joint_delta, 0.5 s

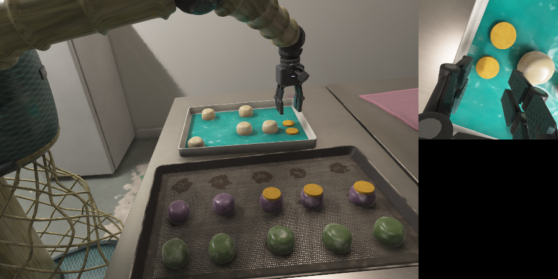R joints 100 18 54 66 114 64 -37, 930 -100 77, 0 0 -100, -97 23 0, 51. Torso joints 689. Base. Camera 407 -894 496, 23 84 -49, 94 -32 -11

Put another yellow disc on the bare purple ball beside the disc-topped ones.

R465490496477489477496500
